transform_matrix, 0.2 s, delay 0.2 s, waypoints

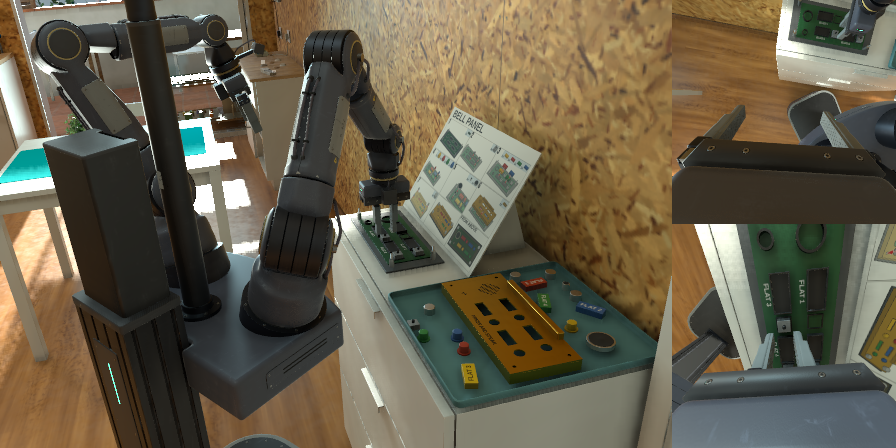R 469 -75 865, 0 0 -100, 82 -58 0, 27. L 336 213 1123, 27 -15 -95, -50 -86 0, 110. Base. Camera -556 -875 1493, 66 62 -43, 66 -75 -7
right matrix: 0.577 0.816 -0.003 0.469 0.816 -0.577 -0.002 -0.075 -0.003 -0.001 -1.000 0.865; gripper: 0.027
left matrix: 0.822 -0.503 0.265 0.336 -0.479 -0.864 -0.154 0.213 0.306 -0.001 -0.952 1.123; gripper: 0.110
base: 0.000 0.000 0.000

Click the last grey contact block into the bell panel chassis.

right matrix: 0.577 0.817 0.002 0.363 0.817 -0.577 0.000 -0.182 0.002 0.002 -1.000 0.885; gripper: 0.032
left matrix: 0.824 -0.499 0.269 0.336 -0.478 -0.866 -0.145 0.213 0.305 -0.009 -0.952 1.123
